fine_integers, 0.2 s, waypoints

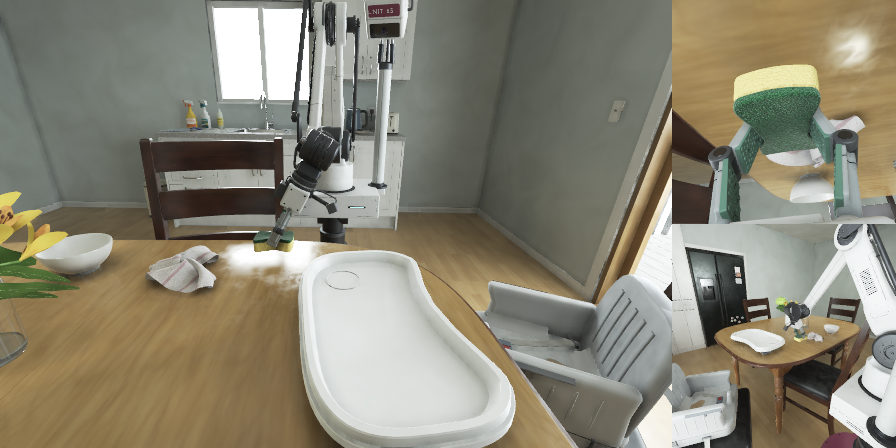R 620 -143 843, 0 -46 -89, 100 1 0, 42. Camera 1332 12 1163, -93 0 -37, 0 100 2
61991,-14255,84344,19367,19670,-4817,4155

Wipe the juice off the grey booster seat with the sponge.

62381,-10470,88144,17738,20913,-4418,3893
